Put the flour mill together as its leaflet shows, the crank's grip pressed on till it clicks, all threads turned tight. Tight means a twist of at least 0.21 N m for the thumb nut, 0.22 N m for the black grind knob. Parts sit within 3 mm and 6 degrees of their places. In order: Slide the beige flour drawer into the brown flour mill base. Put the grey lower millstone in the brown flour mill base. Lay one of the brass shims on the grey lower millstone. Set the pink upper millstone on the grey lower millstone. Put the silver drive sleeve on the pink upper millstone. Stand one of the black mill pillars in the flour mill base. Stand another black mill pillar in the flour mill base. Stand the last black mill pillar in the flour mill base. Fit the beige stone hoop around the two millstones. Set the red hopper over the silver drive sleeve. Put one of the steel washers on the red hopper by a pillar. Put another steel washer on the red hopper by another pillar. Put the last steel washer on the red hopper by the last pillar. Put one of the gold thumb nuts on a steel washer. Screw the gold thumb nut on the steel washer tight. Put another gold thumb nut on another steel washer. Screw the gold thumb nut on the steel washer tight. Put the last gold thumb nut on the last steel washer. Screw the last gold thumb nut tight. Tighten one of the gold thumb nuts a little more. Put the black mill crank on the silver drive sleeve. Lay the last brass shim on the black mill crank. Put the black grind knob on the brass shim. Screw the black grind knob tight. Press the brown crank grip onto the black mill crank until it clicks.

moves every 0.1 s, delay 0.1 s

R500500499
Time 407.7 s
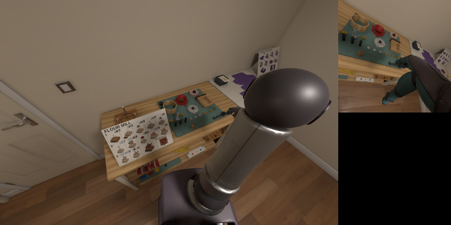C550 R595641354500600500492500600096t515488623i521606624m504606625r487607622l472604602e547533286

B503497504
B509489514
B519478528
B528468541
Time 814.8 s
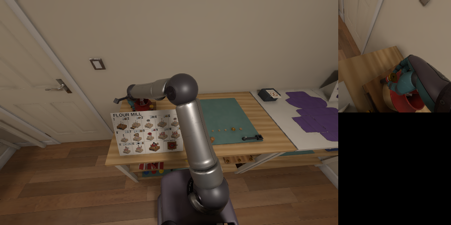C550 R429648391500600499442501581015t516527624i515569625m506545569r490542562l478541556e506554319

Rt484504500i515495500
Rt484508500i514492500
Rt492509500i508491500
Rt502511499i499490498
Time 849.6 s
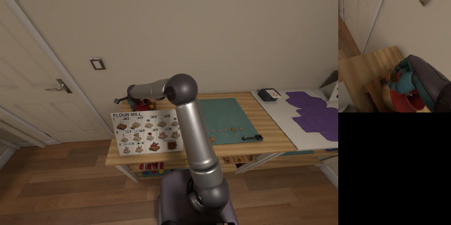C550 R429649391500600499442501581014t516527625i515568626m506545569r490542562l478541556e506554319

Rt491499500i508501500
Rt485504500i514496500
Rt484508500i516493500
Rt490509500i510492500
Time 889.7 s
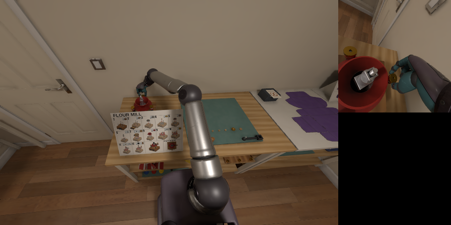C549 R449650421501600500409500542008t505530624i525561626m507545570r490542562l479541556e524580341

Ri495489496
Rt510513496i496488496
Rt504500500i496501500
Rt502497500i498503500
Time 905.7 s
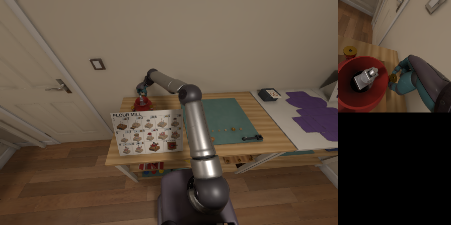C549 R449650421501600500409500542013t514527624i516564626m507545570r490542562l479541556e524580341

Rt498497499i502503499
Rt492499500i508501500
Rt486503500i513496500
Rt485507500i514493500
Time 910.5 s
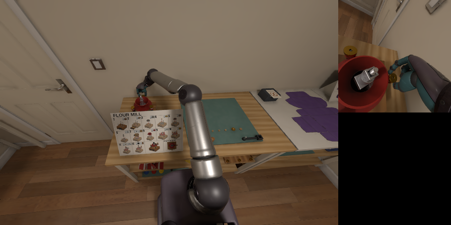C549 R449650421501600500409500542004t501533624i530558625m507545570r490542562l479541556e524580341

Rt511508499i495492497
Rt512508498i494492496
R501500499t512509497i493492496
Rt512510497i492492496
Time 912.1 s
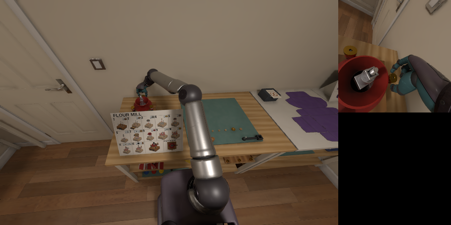C549 R449650421501600500409500542015t503526625i527566626m507545570r490542562l479541556e524580341

Rt507512499i496488498
Rt511513498i493487496
Rt511508499i494491497
Rt511507499
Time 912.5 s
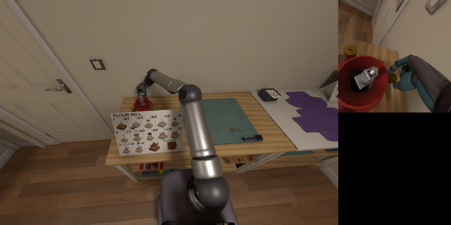C549 R449650421501600500409500542003t501534624i529558626m507545570r490542562l479541556e524580341

Rt511507499i494492497
Rt512508498i494491496
Rt512509497i493491496
Rt513510497i493491496
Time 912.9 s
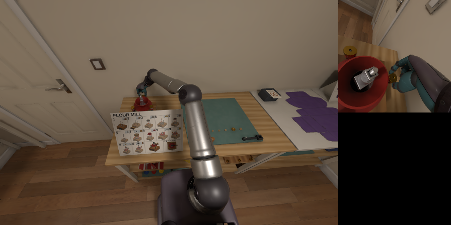C549 R449650421501600500409500542007t504531624i526560626m507545570r490542562l479541556e524580341

Rt513511497i494490496
Ri495488496
Rt509513496
Rt503499500i497501500
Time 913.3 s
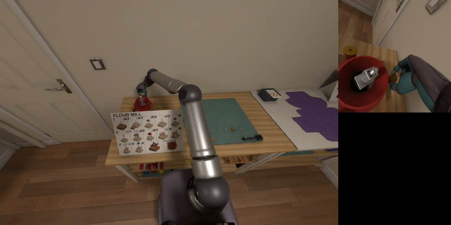C549 R449650421500600500409500542012t512528625i518564626m507545570r490542562l479541556e524580341

Rt502496500i499504500
Rt500495500i500504500
Rt496497499i505502499
Rt490501500i511499500
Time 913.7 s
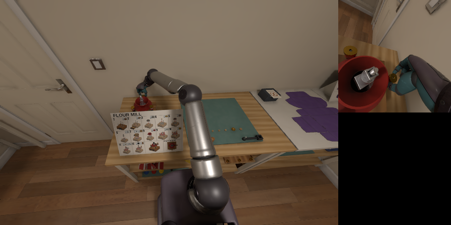C549 R449650421501600500409500542017t515524625i515567626m507545570r490542562l479541556e524580341

Rt485506500i514495500
Rt486508500i513493500
Rt494509499i506492499
Rt503511499i498490498
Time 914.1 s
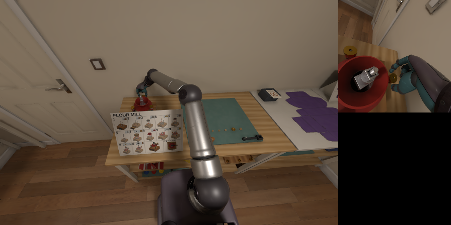C549 R449650421501600500409500542010t499529624i531563626m507545570r490542562l479541556e524580341

Rt510513499i493487497
Rt511509500
Rt511507499i494491497
Rt511508499i494492497
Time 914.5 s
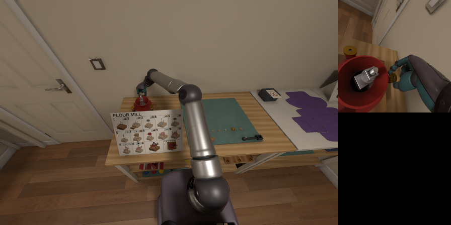C549 R449650421501600500409500542003t501533624i529558625m507545570r490542562l479541556e524580341

Rt511508498i493492496
Rt512509497i493492496
Rt512510497i493491496
Rt512511496i494490496
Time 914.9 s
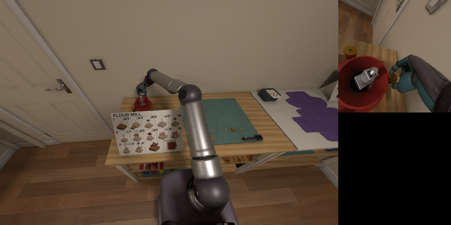C549 R449650421501600500409500542008t505530625i524561626m507545570r490542562l479541556e524580341

Rt511512496
Rt509513496i497488496
Rt504500500i497501500
Rt502497500i498503500
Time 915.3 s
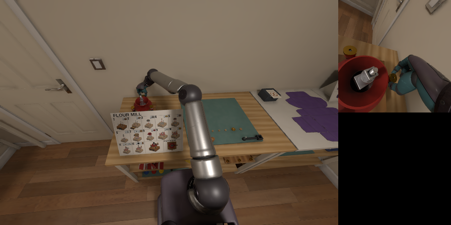C549 R449650421501600500409500542012t514527624i517564626m507545570r490542562l479541556e524580341

Rt500495500i499505500
Rt498496500i502503500
Rt492499500i508501500
Rt486504500i513496500
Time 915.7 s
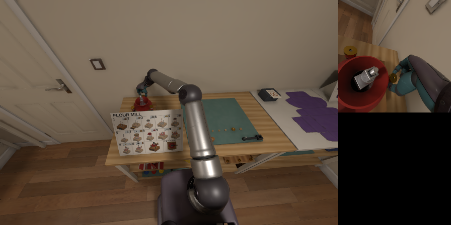C549 R449650421501600500409500542019t514523624i516569626m507545570r490542562l479541556e524580341

Rt485507500i514493500
Rt491508500i509492500
Rt500510499i501491498
Rt507513499i494488497
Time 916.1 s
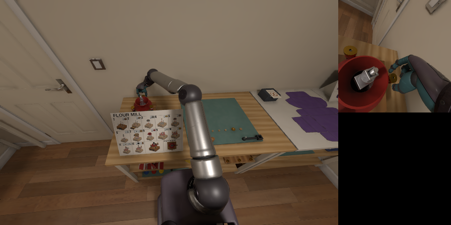C549 R449650421501600500409500542010t499528624i531563626m507545570r490542562l479541556e524580341

Rt510513498i493487496
Rt510508499i494491497
Rt511508499
Ri494492497
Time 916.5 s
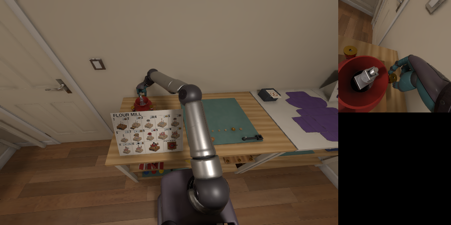C549 R449650421501600500409500542004t502533624i528558626m507545570r490542562l479541556e524580341

Rt512508498i494492496
Rt512509497i493491496
Rt513510497i493490496
Rt512511496i494489496
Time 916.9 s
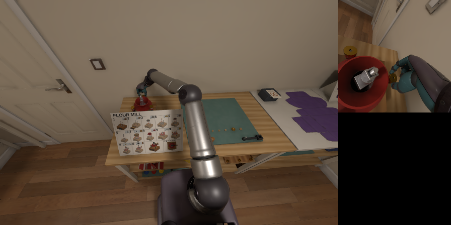C549 R449650421501600500409500542008t506530624i524562626m507545570r490542562l479541556e524580341

Rt511513496i495488496
Ri498488496
Rt503499500i498502500
Rt501496500i499504500
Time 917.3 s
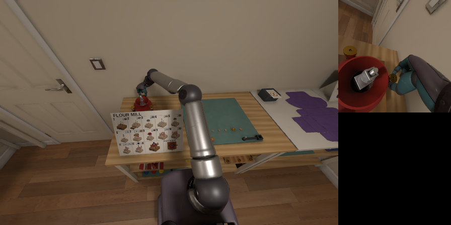C550 R443649421500600500409500542012t515527624i515564626m507545570r490542562l479541556e519579341

Rt500495500i501504500
Rt494497500i505502500
Rt488501500i511498500
Rt484506500i514494500
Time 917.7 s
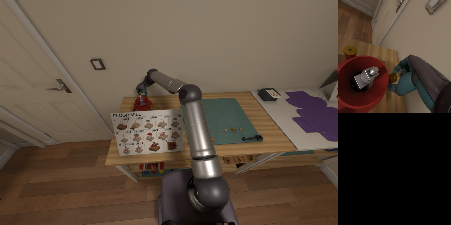C549 R449650421501600500409500542019t512523624i518568626m507545570r490542562l479541556e524580341

Rt488509500i511492500
Rt496510499i504492499
Rt505512499i497489498
Rt510513498i494487496
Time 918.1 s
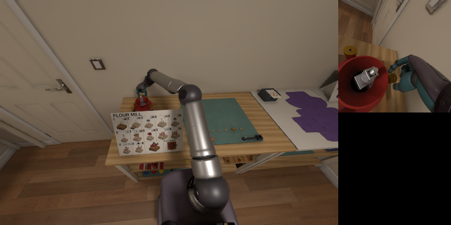C549 R449650421501600500409500542007t499531624i531561626m507545570r490542562l479541556e524580341

Rt511508499i494490497
Rt511507499i494491497
Rt512507499i494492497
Rt512508498i494491496
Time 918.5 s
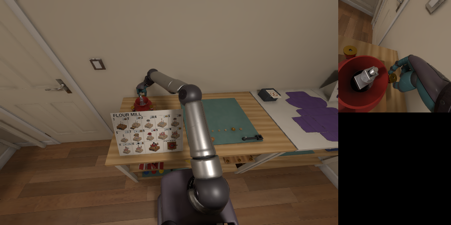C549 R449650421501600500409500542004t502532624i528559626m507545570r490542562l479541556e524580341

Rt512509498i493491496
Rt512510497i493491496
Rt512511497i494490496
Rt511512496i495489496
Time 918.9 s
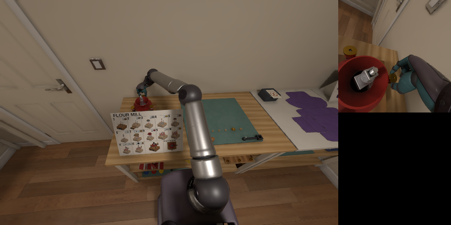C549 R449650421501600500409500542010t507529624i522562626m507545570r490542562l479541556e524580341

Rt510513496
Rt504499500i497501500
R501499498t502496500i499503500
Rt501495500i500504500
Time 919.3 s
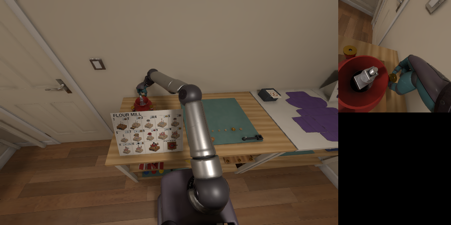C549 R449650421501600500409500542012t515527624i515565626m507545570r490542562l479541556e524580340

Rt497497500i504503500
Rt490500500i509500500
Rt485504500i514496500
Rt485507500i513493500
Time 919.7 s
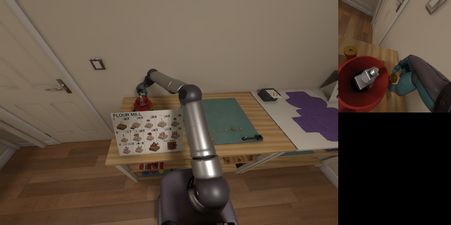C549 R449650421501600500409500542018t512523624i519568626m507545570r490542562l479541556e524580341

Rt492508499i507492499
Rt502511499i499490498
Rt509513499i494487497
Rt510512499i493488497
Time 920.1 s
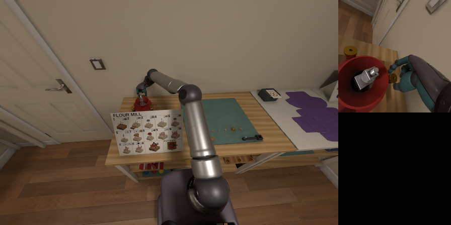C549 R449650421501600500409500542005t499532624i531559625m507545570r490542562l479541556e524580341

R501499499t510508499i494491497
Rt511508499
Rt512508498i494492496
Rt512508498i493492496
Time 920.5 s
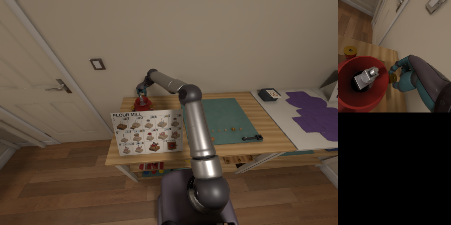C549 R449650421501600500409500542005t502532624i528558626m507545570r490542562l479541556e524580341

Rt513509497i493491496
Rt513510497i494490496
Rt512512496i495489496
Rt511513496i496488496
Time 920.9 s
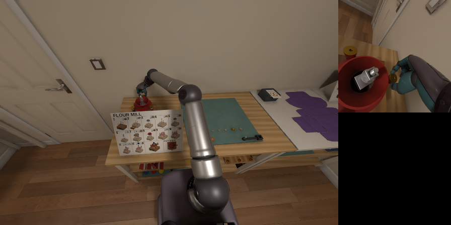C549 R449650421501600500409500542011t508528624i521563626m507545570r490542562l479541556e524580341

hold
Rt502498500i498502500
Rt499495500i499505500
Rt497495500i501504500
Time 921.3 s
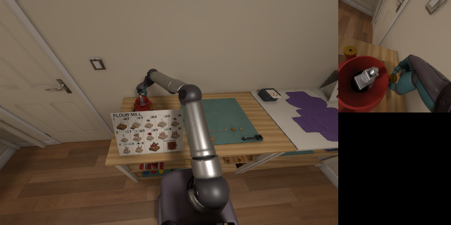C549 R449650421501600500409500542013t517527624i515565626m507545570r490542562l479541556e524580341

Rt492498500i507502500
Rt486503500i512497500
Rt484507500i514494500
Rt489508500i510492500
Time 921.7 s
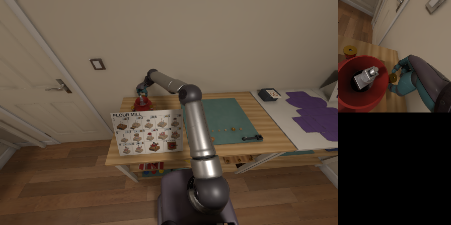C549 R449650421501600500409500542017t506524624i524567626m507545570r490542562l479541556e524580341

Rt498510500i502491499
Rt507512499i496488497
Rt510513498i493487496
Rt511508499i494491497
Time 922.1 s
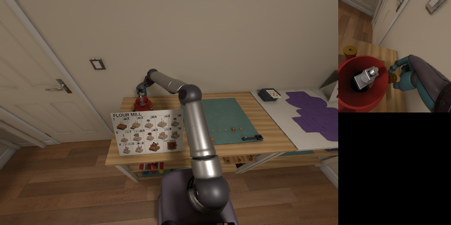C549 R449650421501600500409500542003t500533625i530558625m507545570r490542562l479541556e524580341

Rt511507499
Rt511507499i494492497
Rt511508498i494492496
Rt512509497i494491496
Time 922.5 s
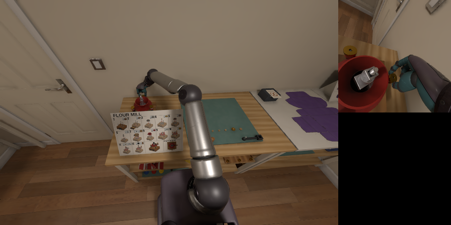C549 R449650421500600500409500542006t504531625i526559626m507545570r490542562l479541556e524580341

Rt513510497i494491496
Rt512511496i494490496
Rt511512496i495489496
Rt509513496i497488496
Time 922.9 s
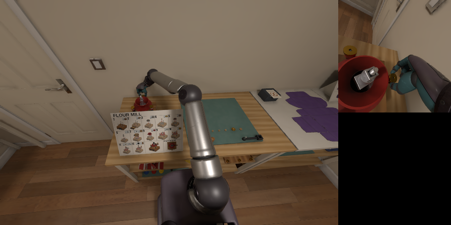C549 R449650421501600500409500542011t511528624i519563626m507545570r490542562l479541556e524580341

Rt503499500i497501500
Rt502496500i499504500
Rt501495500i500505500
Rt496497500i504503500
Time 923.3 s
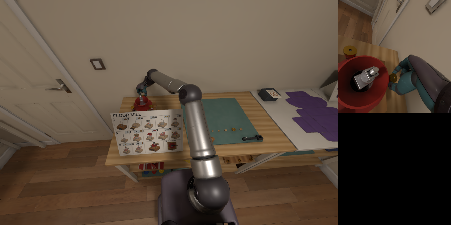C549 R449650421500600500409500542016t515525624i515567626m507545570r490542562l479541556e524580340

Rt489501500i510499500
Rt484505500i514495500
Rt486508500i513493500
Rt495509499i506492499
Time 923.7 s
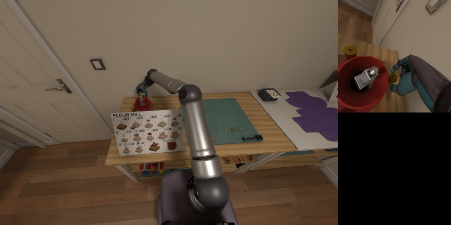C549 R449650421501600500409500542016t505525624i525567626m507545570r490542562l479541556e524580341

Rt504511499i498489498
Rt509513499i493487497
Rt511508500
Ri494491497
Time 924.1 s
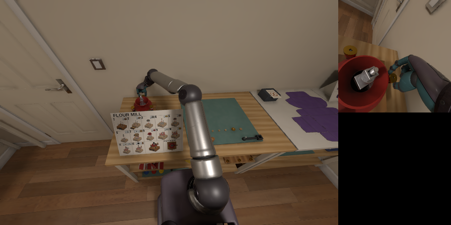C549 R449650421501600500409500542003t501533624i529558625m507545570r490542562l479541556e524580341

Rt511508499
Rt511508498i493492496
Rt512509497
Rt513510497i493491496
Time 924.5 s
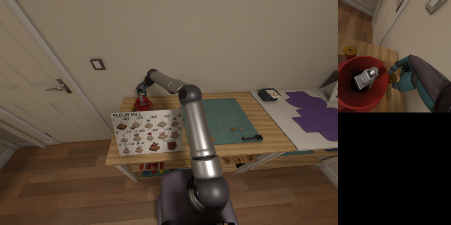C549 R449650421501600500409500542006t504531625i527560626m507545570r490542562l479541556e524580341

Rt512511496i494490496
Rt511512496i494489496
Rt509513496
R502499499500500500500t503500500i496501500
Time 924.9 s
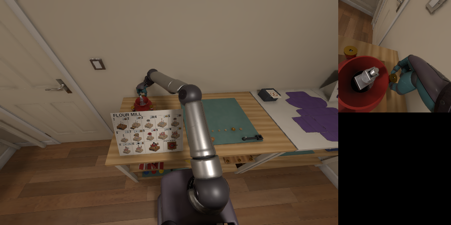C549 R449650421501600500409500542012t512527624i519563626m507545570r490542562l479541556e524580341

Rt501498500i498503500
Rt500496500i499505500
Rt498497500i502503500
R501499499t492499500i508500500
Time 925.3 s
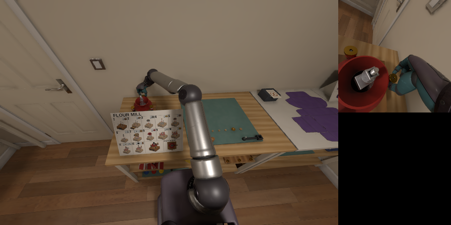C550 R443649421501600500409500541016t515525624i515567626m507545570r490542562l479541556e519579341

Rt486503500i513496500
Rt485507500i514493500
Rt491508499i509492499
Rt500510499i501491498
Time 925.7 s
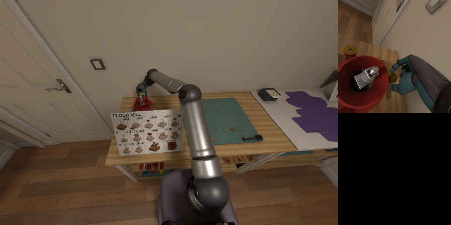C549 R449650421501600500409500542014t503526625i528565626m507545570r490542562l479541556e524580341

Rt507512499i494488497
Rt510513499i493488497
Rt511508500i495491498
Rt511508499i495492497
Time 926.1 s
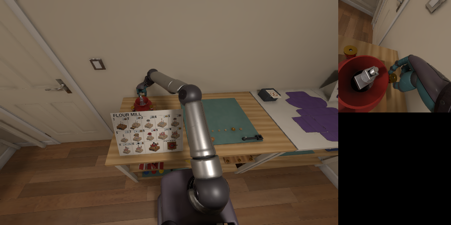C549 R449650421501600500409500542003t501533624i529558625m507545570r490542562l479541556e524580341

Rt512508498i494492496
Rt512508498i493492496
Rt513509497i493492496
Rt513510497i493491496
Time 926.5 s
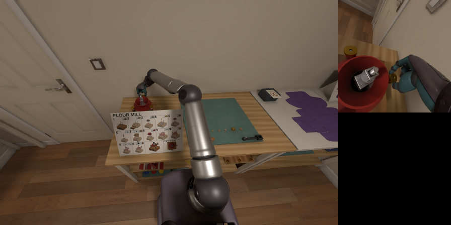C549 R449650421501600500409500542007t503531624i526560625m507545570r490542562l479541556e524581341

Rt513511497
Rt513512497i496489497
Ri497489497
Rt507498500i496503500
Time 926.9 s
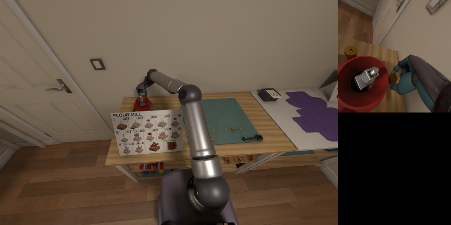C550 R443649421501600500409500541011t509528624i519563626m507545570r490542562l479541556e519580341

Rt506495500i498505500
Rt504495500
Rt496498500i505502500
Rt488502500i511498500
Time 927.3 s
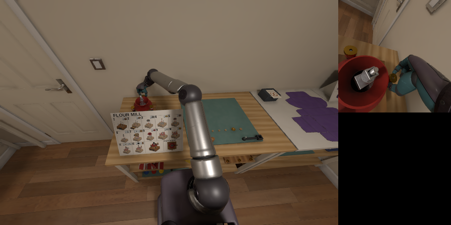C549 R449650421501600500409500542018t515524624i515568626m507545570r490542562l479541556e524581341

Rt485506500i515494500
Rt488508500i512492500
Rt496509500i504492499
Rt504512499i496489497
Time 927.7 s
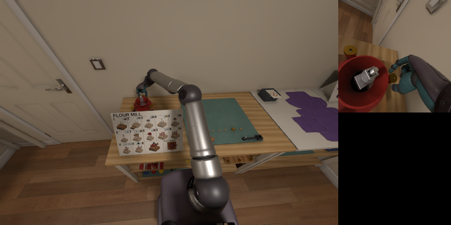C549 R449650421501600500409500542010t499529624i531562626m507545570r490542562l479541556e524580341

Rt510513498i493487496
Rt511508499i494491497
Rt511507499
Rt511507499i494492497
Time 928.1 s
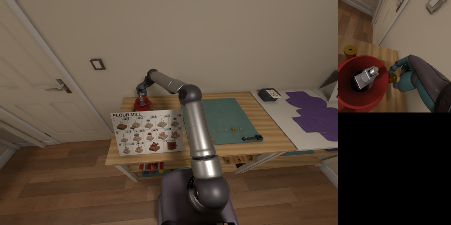C549 R449650421501600500409500542003t501533624i528558625m507545570r490542562l479541556e524580341

Rt512508498i494492496
Rt513508498i493492496
Rt515509497i493492496
Rt516510498i494491497
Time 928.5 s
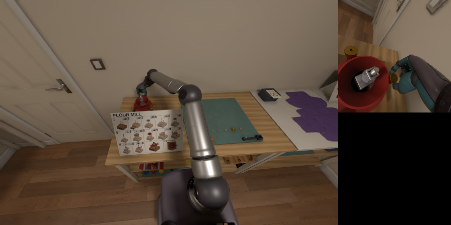C549 R449651421501600500409501541007t503530624i524560625m507545570r490542562l479541556e524581341

Rt513512497i495491497
Rt510513496i496491497
Rt506512497i497491497
Rt505506498i498498499
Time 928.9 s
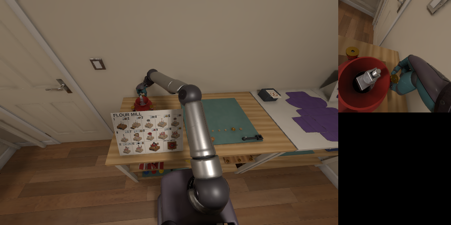C550 R442650421501600500409501541012t511527624i517561625m507545570r490542562l479541556e518580342

Rt504498500i498505500
Rt504496500i498507500
hold
hold
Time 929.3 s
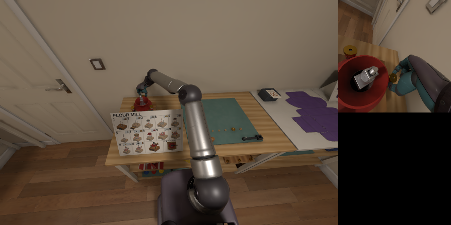C549 R449651421501600500409500542017t515524624i515567625m507545570r490542562l479541556e524581341

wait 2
Rm500500501
Rt500501500i500502500m500500502r500500502l500500501
Rl500500502
Ri500501500m499500502
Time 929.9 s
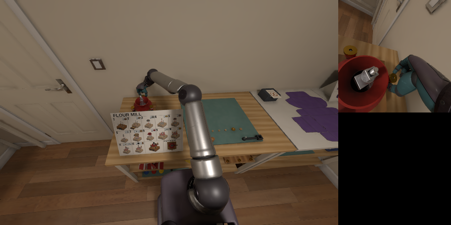C549 R449650421501600500409500542019t515523624i515569625m507545571r490542563l478541557e524580341

R501494499r500499501
R501488499m500500502r500499501l500499501
R501484499m500499501
R501485499m500499501r500499501
R501489499m500499501l501499501
